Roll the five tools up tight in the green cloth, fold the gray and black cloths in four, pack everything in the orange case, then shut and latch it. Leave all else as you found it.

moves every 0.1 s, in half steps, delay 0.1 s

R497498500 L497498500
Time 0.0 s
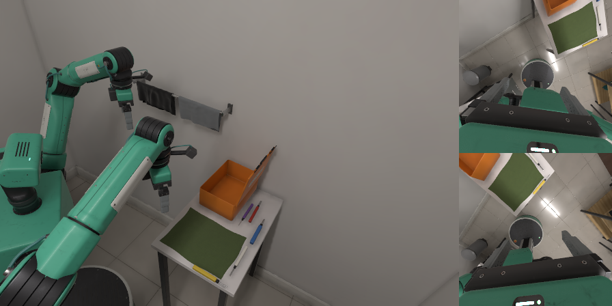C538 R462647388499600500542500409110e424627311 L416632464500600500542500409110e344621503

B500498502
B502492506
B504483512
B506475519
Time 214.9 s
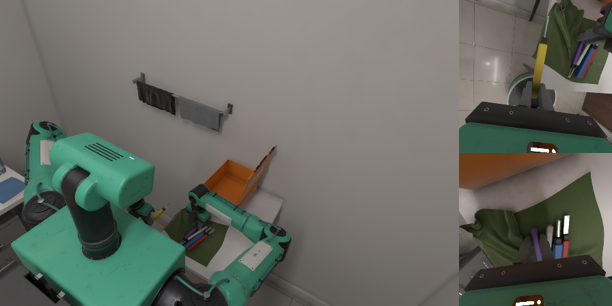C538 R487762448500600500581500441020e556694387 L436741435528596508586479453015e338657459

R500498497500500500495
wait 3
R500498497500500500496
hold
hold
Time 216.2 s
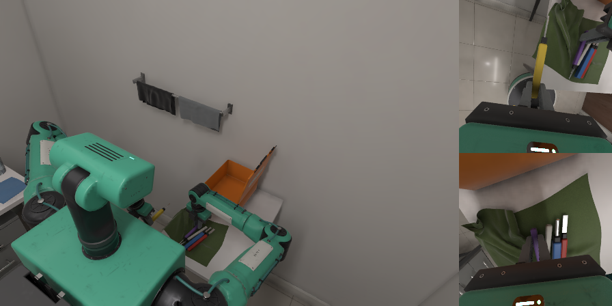C538 R487760448500600500581500441012e556693387 L436741435528596508586479453015e338657459

R503486497e504488501
R506488494
R508492491499502501500
R513496490499504501500
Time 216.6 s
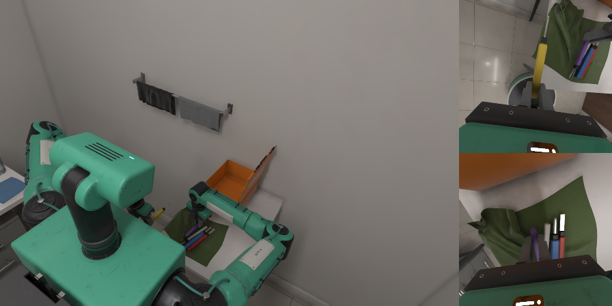C538 R488757447500600501581500441012e557691386 L436741435528596508586479453015e338657459

R513494490500506500500
R513494490501506499500
R513494490500504500500
R513500490500504500500
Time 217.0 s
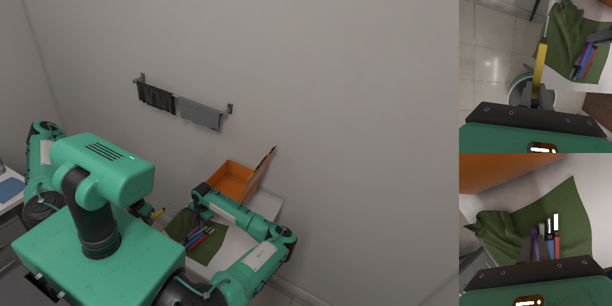C538 R490756445500600500578500438012e560691385 L436741435528596508586479453015e338657459

R513504490500506500500
hold
hold
R500498497
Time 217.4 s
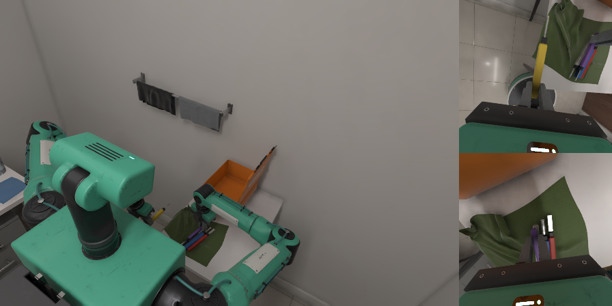C538 R493757444500600500576500435012e562691383 L436741435528596508586479453015e338657459

hold
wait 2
R501498499500502500500
R501500499500504500500
R500502497500504500500
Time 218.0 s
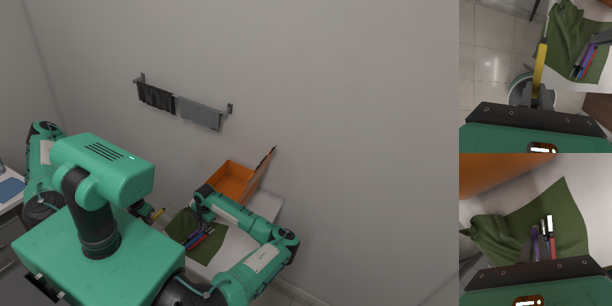C538 R493757444500600500576500435012e562691383 L436741435528596508586479453015e338657459

R500502497501504501500
R503502497501504501500
R503502497500502500500
hold
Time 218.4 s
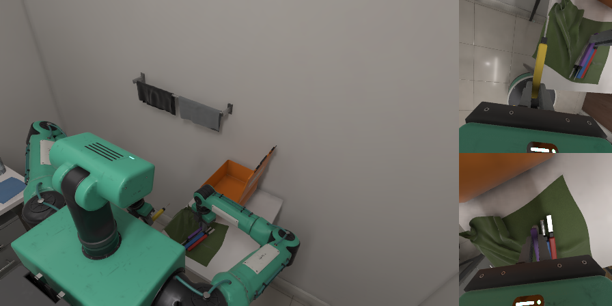C538 R493758444500600500574501432012e562692382 L436741435528596508586479453015e338657459

R499502499
R500502497
R500502497
R501502499
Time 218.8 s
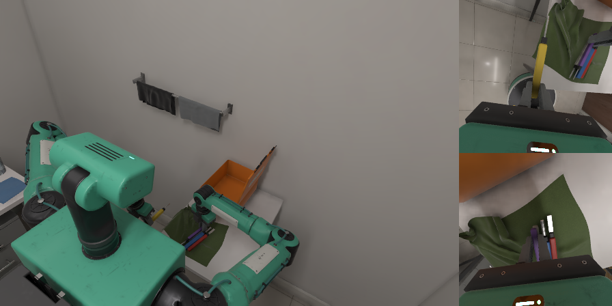C538 R493759444500600500574500432012e561692382 L436741435528596508586479453015e338657459

R501502499
R500498497
hold
hold
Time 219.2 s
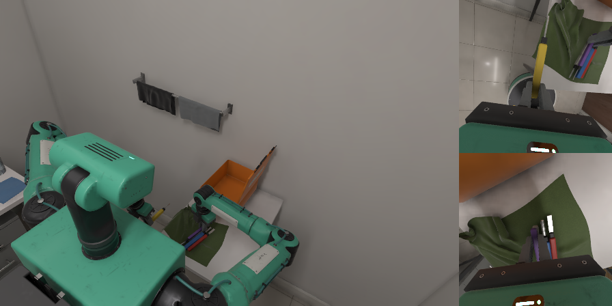C538 R492759444500600500574500432012e561692382 L436741435528596508586479453015e338657459

hold
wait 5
R503498497500500500510
R503498497500500500509
hold
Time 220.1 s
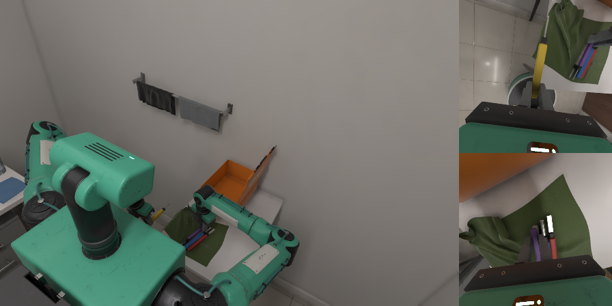C538 R493759444500600500574500432022e561692382 L436741435528596508586479453015e338657459

hold
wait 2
R500488497501500499504
R497478497501498499509
R497476497
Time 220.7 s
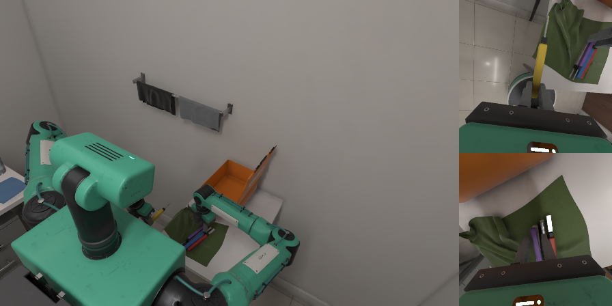C538 R493757444501600500574500433030e561692382 L436741435528596508586479453015e338657459

R498478496500500500509
R498486487
R495492479500500500509
R494496475
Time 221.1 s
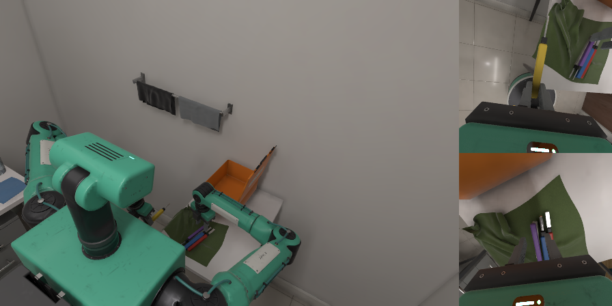C538 R492754442501600500574500433048e562690383 L436741435528596508586479453015e338657459

R492496473500500500509
R492498473
R491498475500498500509
R492496473
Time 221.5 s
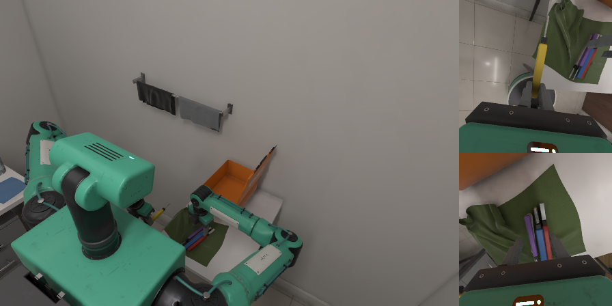C538 R490753437501600500574500433066e563691381 L436741435528596508586479453015e338657459

R494496475
hold
R500498494
hold
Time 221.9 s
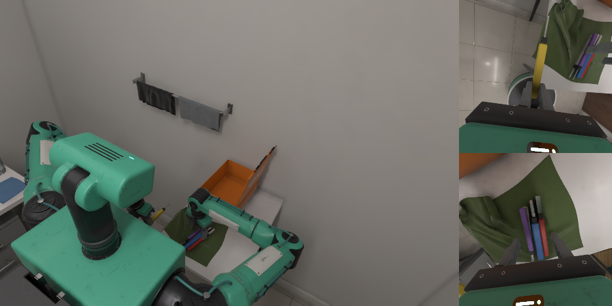C538 R489753433501600500575500434066e564692380 L436741435528596508586479453015e338657459

hold
R500510497
R500520494500500503500
R500524494e500506497
R500522494e499506499
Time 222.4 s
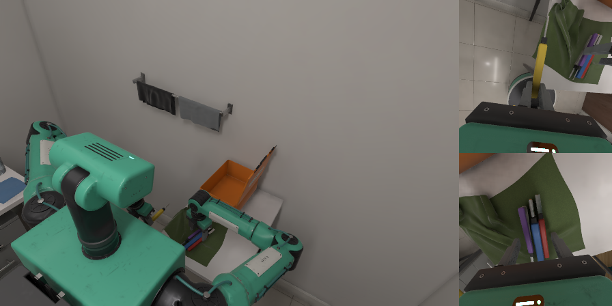C538 R489756433500600500575500433066e564693379 L436741435528596508586479453015e338657459

R498516496
R500512497
R501508499
R500508497500500500497
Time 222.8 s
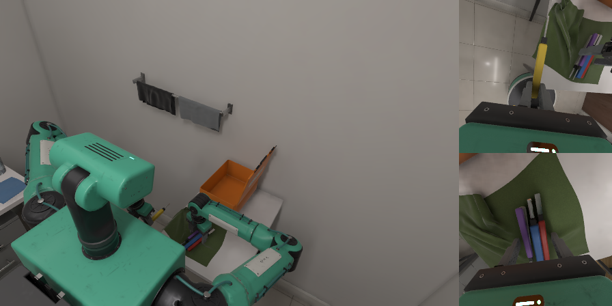C538 R489760433500600500575500433066e564694379 L436741435528596508586479453015e338657459

R500510497
R500508497
R501504499
hold
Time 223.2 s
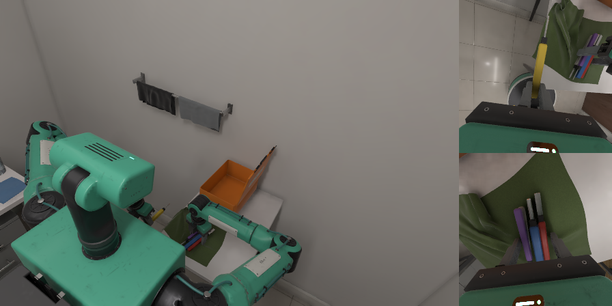C538 R489762433500600500575500433063e563695379 L436741435528596508586479453015e338657459

hold
R500498497
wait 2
R501498499500500500496
hold
R503498497500500500494
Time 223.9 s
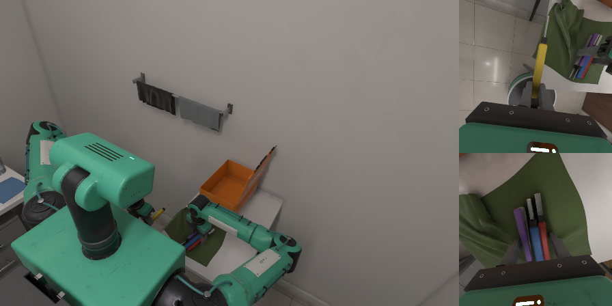C538 R489762433500600500575500433059e563696379 L436741435528596508586479453015e338657459

hold
R501498496501500499495
hold
hold
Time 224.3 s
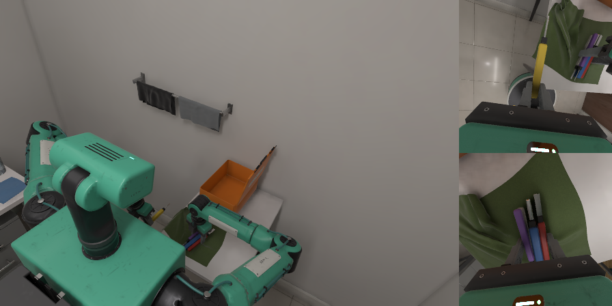C538 R489762433500600500575500433048e564696379 L436741435528596508586479453015e338657459

hold
R501498499500500500496
hold
R500498497500500500496
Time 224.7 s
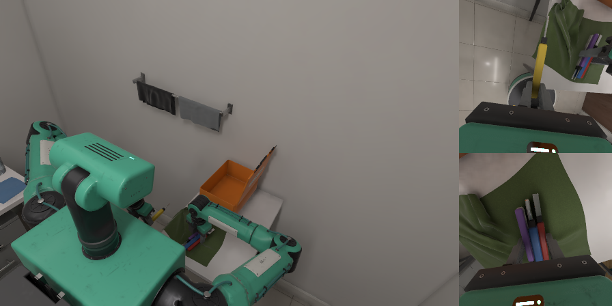C538 R489762433500600500575500433045e564695379 L436741435528596508586479453015e338657459

hold
R500498497501500501496
hold
hold
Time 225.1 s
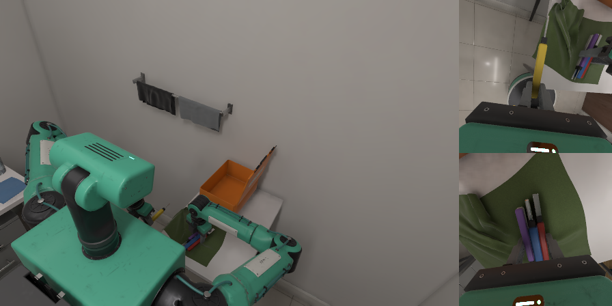C538 R489762433500600501575500433044e564696379 L436741435528596508586479453015e338657459

hold
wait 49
R501496499
R500494500499498499500
R500492500499496499500
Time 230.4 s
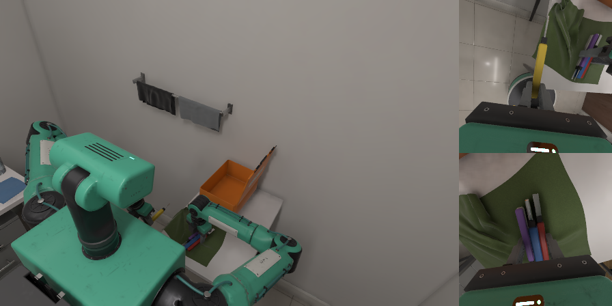C538 R489762433500600501575500433044e564696379 L436741435528596508586479453015e338657459

R500492500500496500500
R500494503500492500500
R499496504500488500500
R496498504500486500500
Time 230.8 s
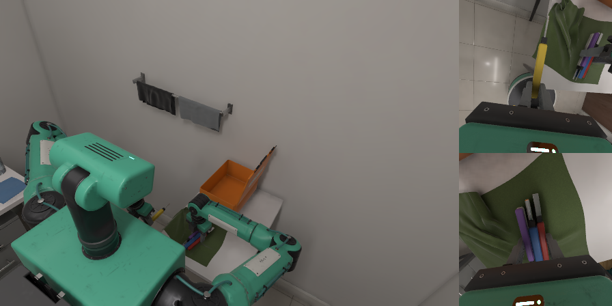C538 R489761433500600500578499437044e563695380 L436741435528596508586479453015e338657459

R496498504500486500500
R496498504500486500500
R496498504501484501500
R497496506501484501500
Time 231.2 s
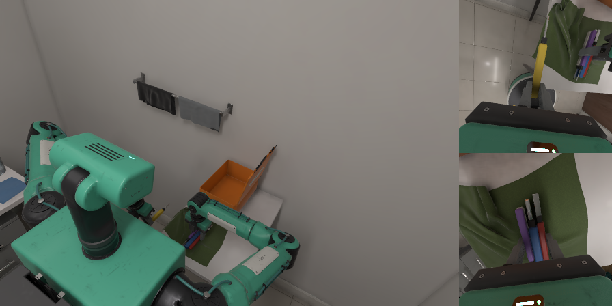C538 R488761435500600499584499445044e562694381 L436741435528596508586479453015e338657459

R499496504500486500500
R497498503500486500500
R497498503500488500500
R499500501500492500500
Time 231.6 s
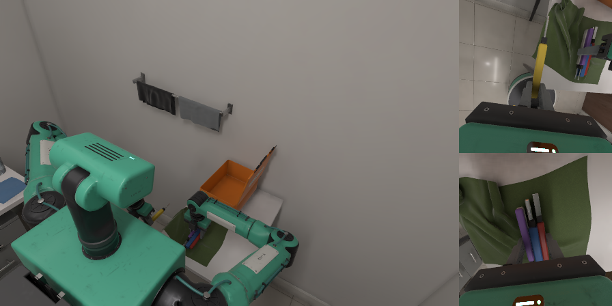C538 R487761436500600500590500456044e561693382 L436741435528596508586479453015e338657459

R500502500
R501504499
R500504497
hold
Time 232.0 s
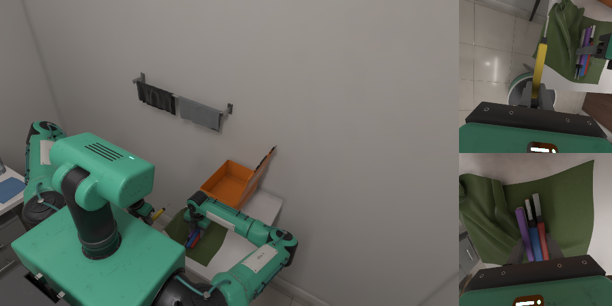C538 R487761437500600500591500459044e561693383 L436741435528596508586479453015e338657459

hold
hold
hold
hold
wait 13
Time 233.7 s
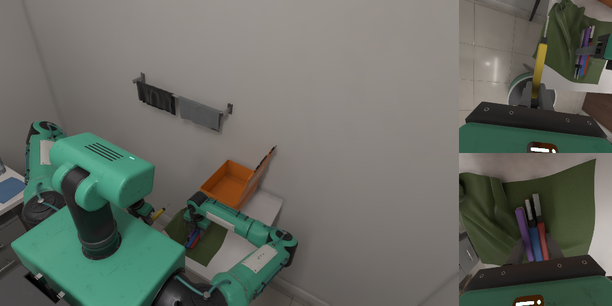C538 R487762437500600500591500459044e561694382 L436741435528596508586479453015e338657459

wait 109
R501498499
hold
hold
hold
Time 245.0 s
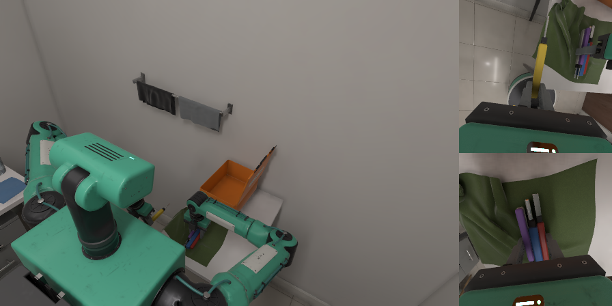C538 R487762437500600500591500459044e561694382 L436741435528596508586479453015e338657459

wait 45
R501498496500500500512
hold
hold
R501498499
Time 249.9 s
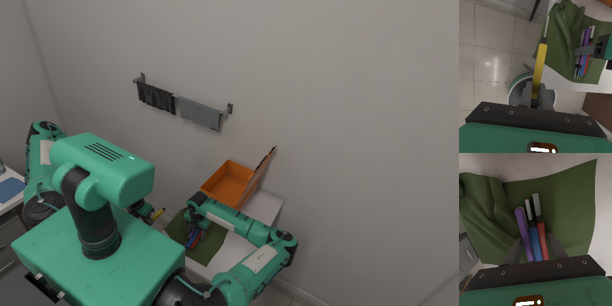C538 R487762437500600500591500459056e561694382 L436741435528596508586479453015e338657459

hold
hold
R500486497e502488504 L504498496
R500474497 L508498494501500501500
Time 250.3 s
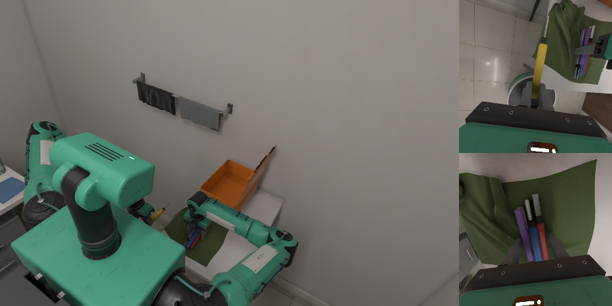C538 R487762437500600500591500459056e561694382 L436741435528596508586479453015e338657459

R500470497 L508498494
R501470496 L508498494501500501500
R500468497 L508496494
R503470497501500501496 L511496494501498501500
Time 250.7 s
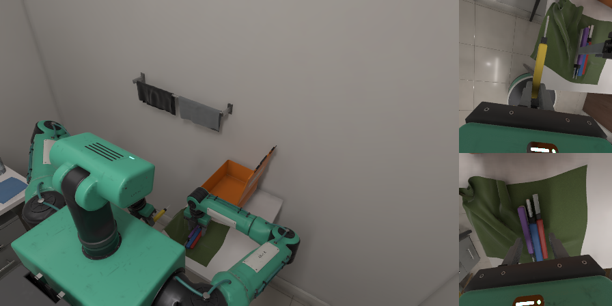C538 R487755437500600500591500459056e562690383 L438741435527596509586480453015e341657461

R521478498503500503500 L521498492503498503500
R541488501503500506500 L531500491503498506500
R551492502504500507496 L535502489504498507500
R552490500506500508500 L537502491504498507500
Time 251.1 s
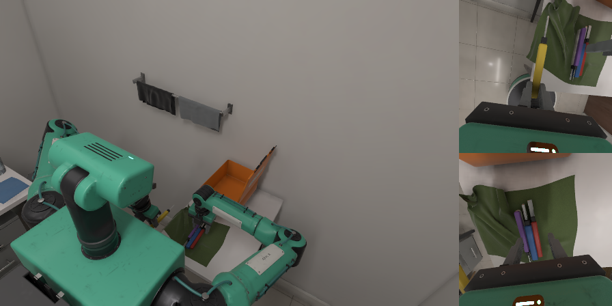C538 R493751437497600502591503459048e566688380 L443741433524597511587483454015e350657465

R550488500504500510496 L534502491503498506500
R547490500503500508500e533488465 L532500489503498506500
R548490502504500507496e530490465 L534500491504498507500
R548490502504500507500e528494465 L534502491504498507500
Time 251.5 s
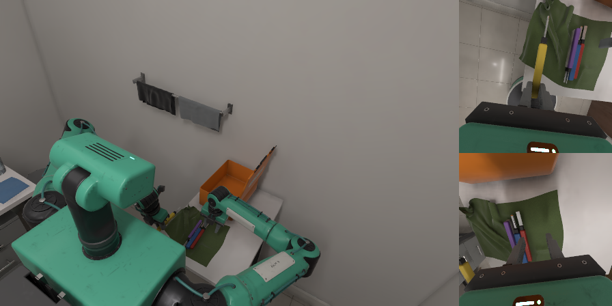C538 R504749438491599505591511459040e574687372 L450742432519597513589489455015e364657469

R540496502504500507500 L538506489504498504500e567502511
R528498502503500506500 L542508488503498503500e569502508
R521500501502500504500 L542508488503498503500
R523502502504500504496 L541510489502500504500
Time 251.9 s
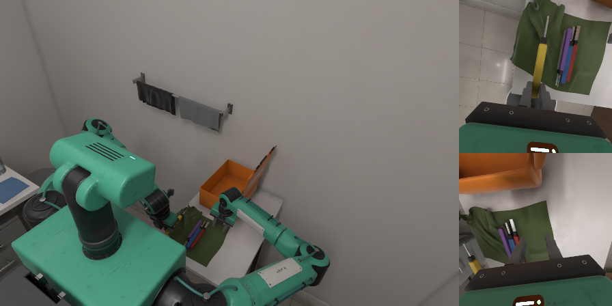C538 R512749439486599507590516459040e579686365 L459744430515598516590493457015e380658472

R521500504504500504500 L542510488502500504500
R521500501502500504500 L542510488503498503500
R523500502502500504500 L542508488503498503500
R521500504503500506500 L541508486502500504500
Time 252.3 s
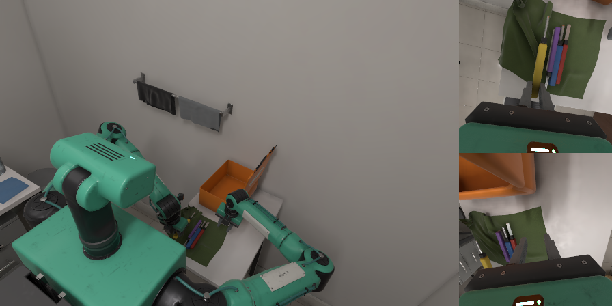C538 R517749440482598509589520460036e581686361 L469746427512598518590497457015e394660472

R521500504503500506500 L541510486502500504500
R520500502503500503497 L539510488503498503500
R511502500501500501500 L527510492
L515508495
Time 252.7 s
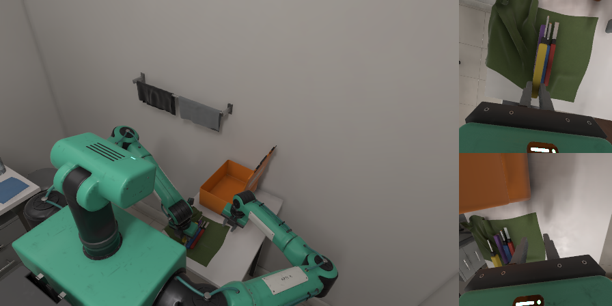C538 R521750441479597511589524460033e583687357 L478749425508598519591500458015e406662471

R499502499 L508508497
R499502499 L507510496
R500502497 L508510494
R500502497 L510508496
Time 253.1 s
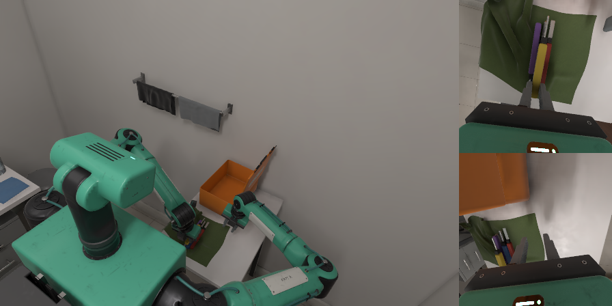C538 R522751440479597511589524460033e583687357 L480751424509598519591500458015e409664470

L504504498
hold
R499498499
L499498499
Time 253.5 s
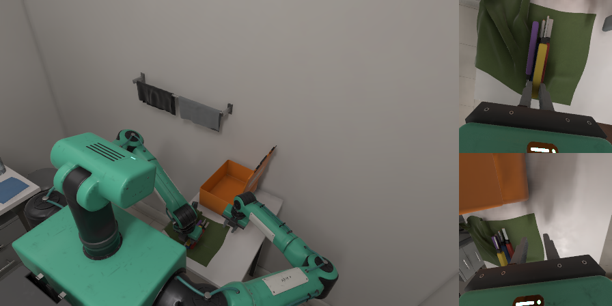C538 R522751440479597511589524460033e583687357 L481752424509598519591500458015e411665470

hold
hold
hold
R496498499
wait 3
L499502499
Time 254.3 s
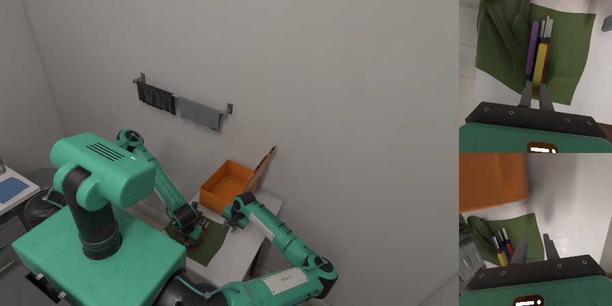C538 R522751440479597511589524460033e583687357 L481752424509598519591500458015e411665470

L497506500
L496508499
L496508499
hold
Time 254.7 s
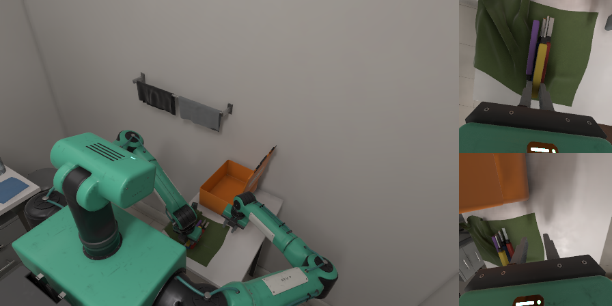C538 R522751440479597511589524460033e583687357 L481754424509598519591500458015e411666470

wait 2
L499500499
hold
L499502499
L499504499
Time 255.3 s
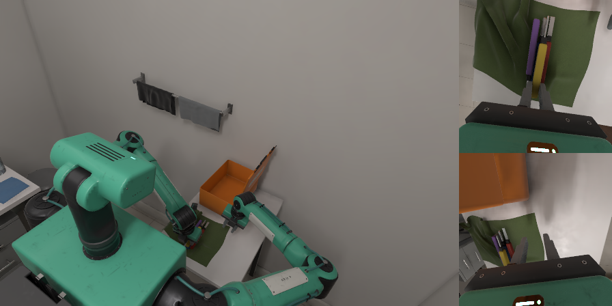C538 R522751440479597511589524460033e583687357 L481754424509598519591500458015e411667470

hold
L499502499
L499502499
L499502499500502500500
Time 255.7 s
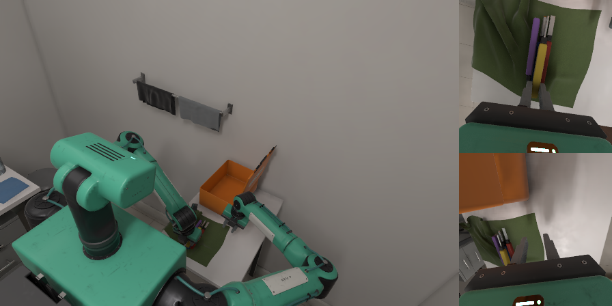C538 R522751440479597511589524460033e583687357 L481755424509598519591500458015e411668470

L497504500
L499498499500500500500
hold
hold
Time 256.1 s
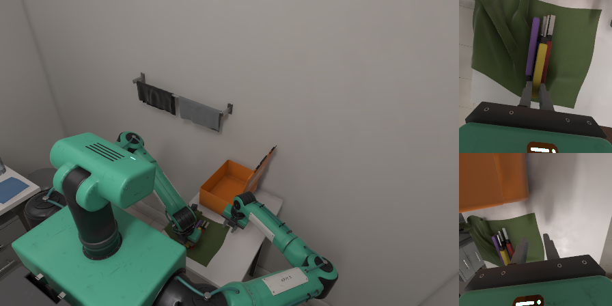C538 R522751440479597511589524460033e583687357 L481756424509598519591500458015e411668470

hold
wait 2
L499498499500500500510
L499498499499500501508
hold
